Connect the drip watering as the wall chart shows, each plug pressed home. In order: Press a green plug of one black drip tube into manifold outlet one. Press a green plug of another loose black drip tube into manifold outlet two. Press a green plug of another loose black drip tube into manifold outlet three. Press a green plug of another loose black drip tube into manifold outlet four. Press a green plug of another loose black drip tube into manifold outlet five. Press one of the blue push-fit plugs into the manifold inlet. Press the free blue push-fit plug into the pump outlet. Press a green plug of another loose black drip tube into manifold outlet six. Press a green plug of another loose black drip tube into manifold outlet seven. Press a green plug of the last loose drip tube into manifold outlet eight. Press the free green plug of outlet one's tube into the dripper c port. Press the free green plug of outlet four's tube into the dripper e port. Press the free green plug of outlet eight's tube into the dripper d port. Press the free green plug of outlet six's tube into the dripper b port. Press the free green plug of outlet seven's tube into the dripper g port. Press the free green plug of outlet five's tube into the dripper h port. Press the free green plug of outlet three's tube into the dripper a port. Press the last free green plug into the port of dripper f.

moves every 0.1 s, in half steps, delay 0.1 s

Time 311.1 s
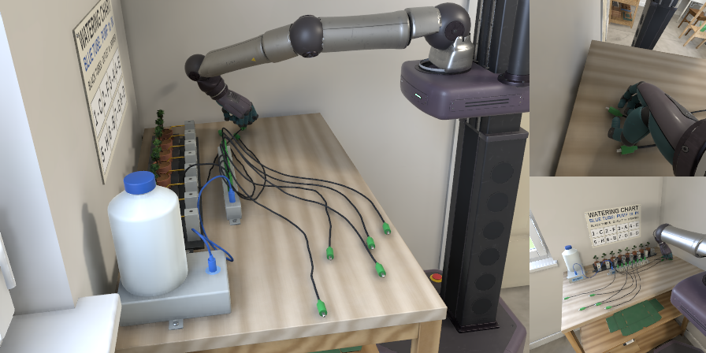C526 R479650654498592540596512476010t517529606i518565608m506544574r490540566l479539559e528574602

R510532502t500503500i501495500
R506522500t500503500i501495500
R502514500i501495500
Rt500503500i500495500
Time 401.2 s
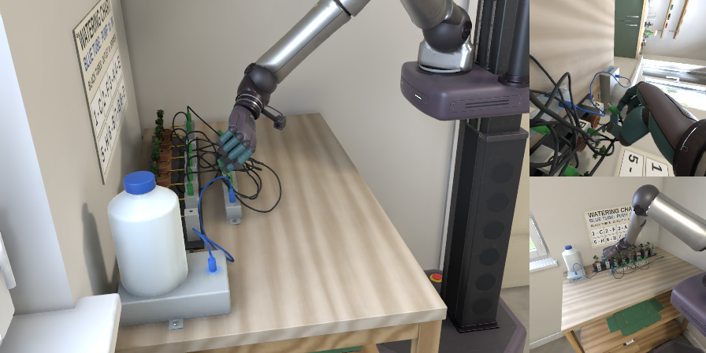C526 R469621510425560472535500406001t523535606i518556608m507545563r490543555l478542551e563530550

R433514427
R450512456
R468508478
R480504488t501516491i504485490
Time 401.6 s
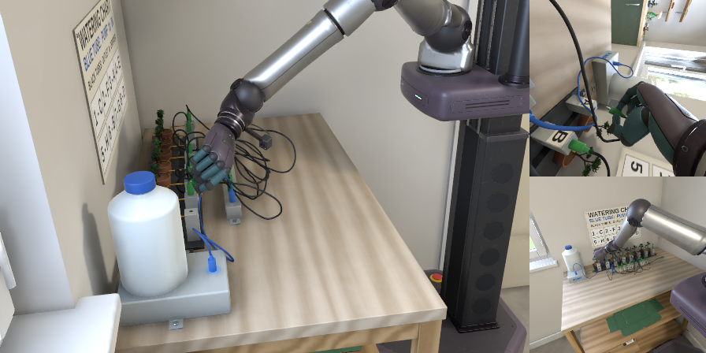C526 R459623499423560476530500405001t519535606i518557608m507545563r490543555l478542551e559538548

Rt500511494i502489493m500500499l501500500
R496500500t500508496i502491495
R498498502
R500498502
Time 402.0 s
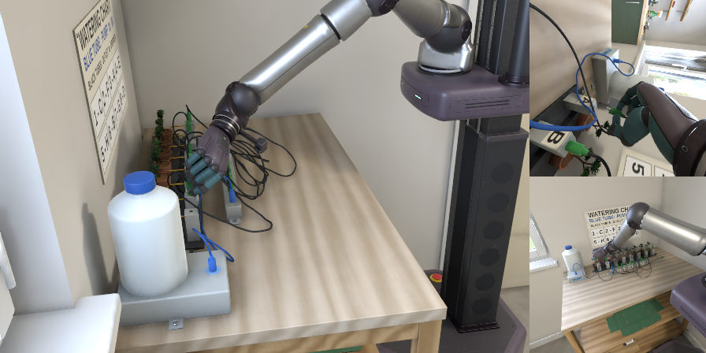C526 R458624498423559476530500405002t518534606i519557608m507545562r490543555l478542551e558540548

Rm500500501
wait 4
R502496502
hold
hold
R502502502496500514500e504510490
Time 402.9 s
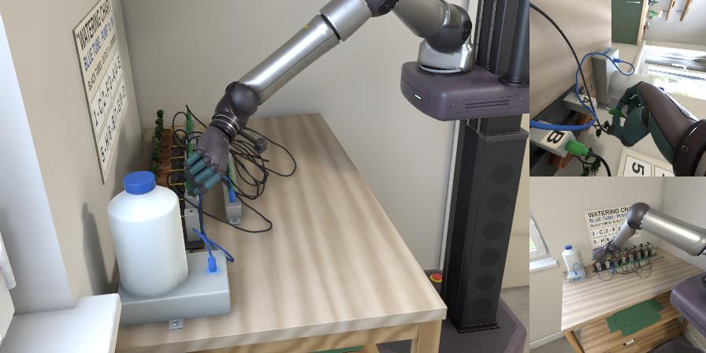C526 R458624498423559476530500405002t518534606i519557608m507545563r490543555l478542551e558540548

R500508502494500526500
R500516502492500536500
R500516502492500538500
R500522502492500534500
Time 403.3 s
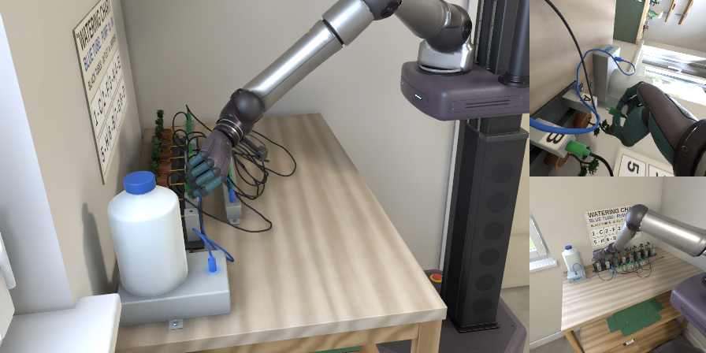C526 R457625498415546474530502405002t518534606i519557608m507545563r490543555l478542551e559543545

R500522502494500528500
R500520504
R502514502
R502508502500500504500
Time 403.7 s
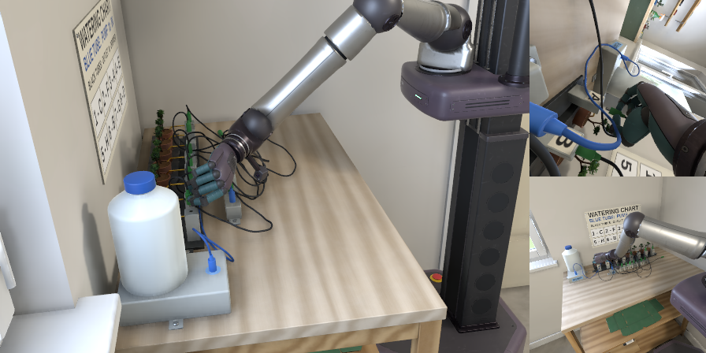C526 R457629498409532473530503405002t518534606i519557608m507545563r490543555l478542551e559548543

R502506502500500502500
R502506502
R502506502
R502508506
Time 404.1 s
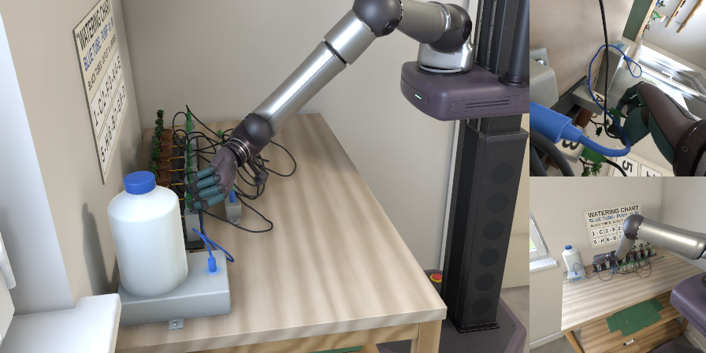C526 R457630498409531473530504405002t518534606i519557609m507545563r490543555l478542551e559549543

R502510508
R500510510t500510496
R500508508t501511495i502489494
Rt501513493i502487492
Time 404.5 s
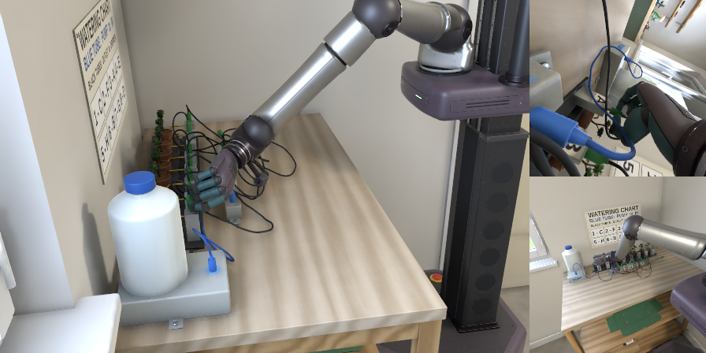C526 R457631498409531473530503405001t517535606i519557609m507545563r490543555l478542551e558550543

Rt502514493i503485491
Rt502516491i501483489
Rt503517490i502482488
hold
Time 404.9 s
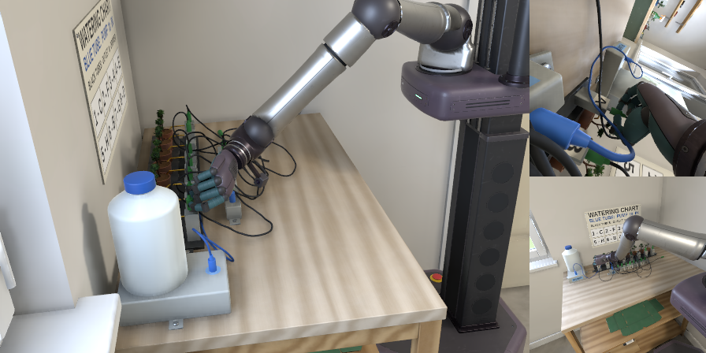C526 R457631498409531473530503405001t517535606i519557608m507545563r490543555l478542551e558550543

hold
R500514510500504500500t503520488i504480486
R500522514500508500500t504525483i506476481
R500528514502518500500t504525482i506475480
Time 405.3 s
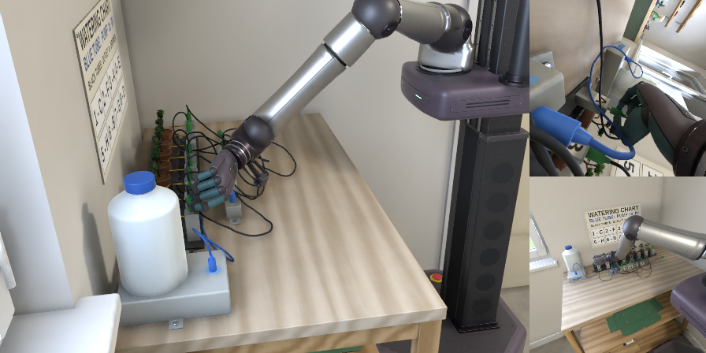C526 R457631498409531474529503404001t517536606i518558608m507545563r490543555l478542551e558551543

R500530516502528500500
R502532514502542498500
R502532516504548498500
R502526514504538498500t505524483
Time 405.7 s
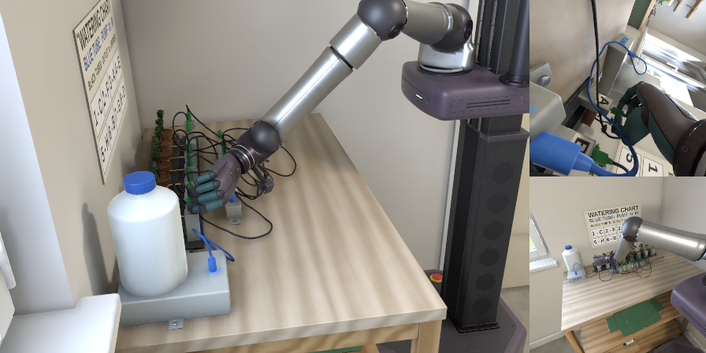C526 R457633499405531489512502401000t516537605i518558608m507545563r490543555l478542551e563551539

hold
hold
hold
hold
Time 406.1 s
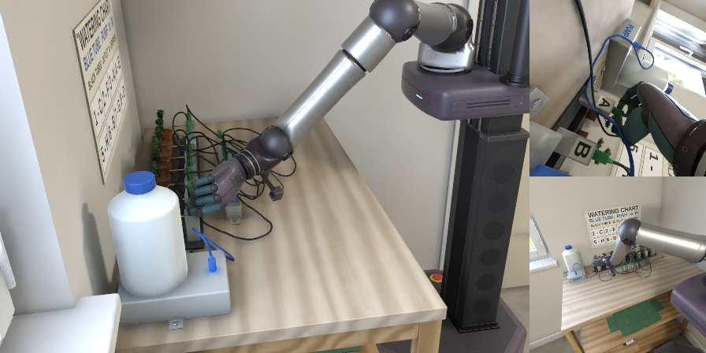C526 R457633499405531501500502400000t516537605i518559608m507545563r490543555l478542551e566551537

R502506504t505521485i506476483m500500501r500500501
R502490492t503511493i503487491m500499505r500498504l500499501
R502486490t502497500i500501498m500499506r500498507l501497505
Rt501492502i499507500m500498508r500498508l501497508
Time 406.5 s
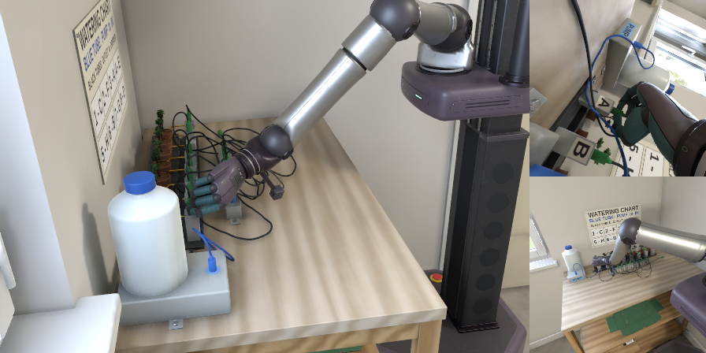C526 R457633499405532502499504400001t517535606i518558607m507544567r490541559l478541552e567550537

R506488496t500492503i499509501m500499506r500499506
R510490498t499492502i499508501m499500505r500499503
R520494502t500496499i500502500r500500502l500500502
R528494504t500500498r500500501l500500501
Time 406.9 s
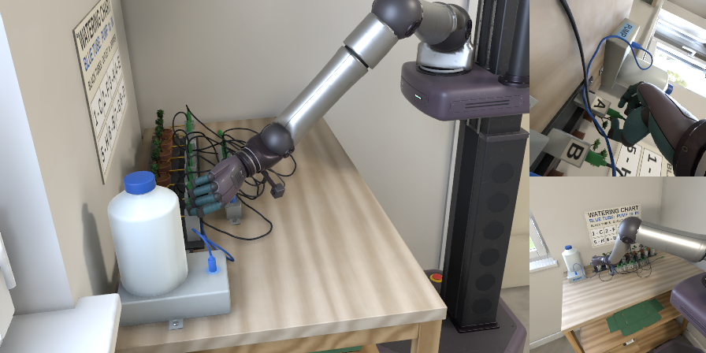C526 R458631498405532502499504400014t517526608i517567608m506543573r490540565l479539559e568549536

R536486502t500502499m500500501
R538480502
R528482502t500502500
hold
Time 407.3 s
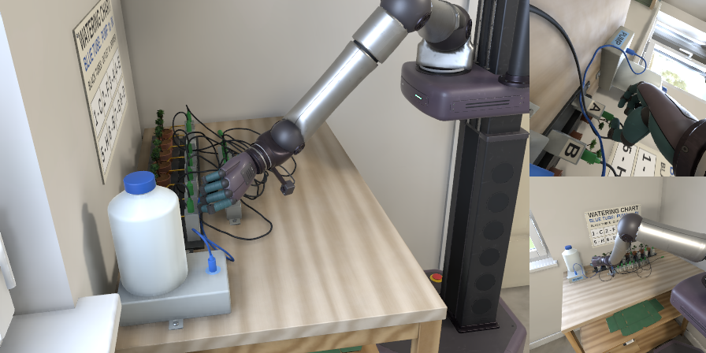C526 R464629497405532502499504400012t518528607i518566608m506543574r490540566l479539560e572545535

hold
hold
R520480510
R538462522498504500500
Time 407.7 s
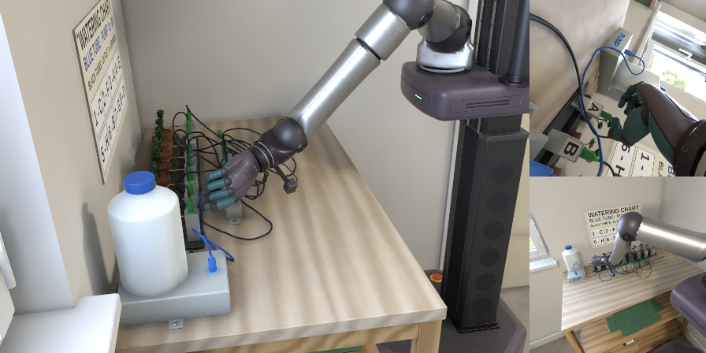C526 R465628498405532502499504400011t518528607i518566608m506543574r490540566l479539560e573544535

R548450540490524494500
R543454554480546486500e572454487
R535464562472560480500e578472479
R527472566468566482500e580492473
